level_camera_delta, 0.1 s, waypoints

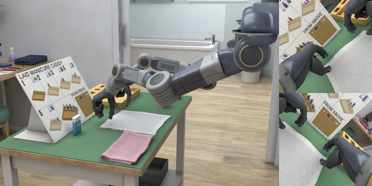R -89 509 1633, 1 100 -4, -99 2 17, 36, tips 15 22 124, 24 72 126, 6 72 126, -10 41 66, -22 39 59. L -151 512 1476, 4 100 2, 84 -2 -54, 36, tips 15 -21 124, 24 -72 125, 7 -72 126, -10 -40 66, -21 -39 60. Base. Camera 556, 0 27 96, 100 1 0

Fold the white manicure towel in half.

R499517500500500500499t500500500i500499500m500500500r500500500l501500499 L500517498500500500499t500500500i500500500m500500500r500500500l500500500
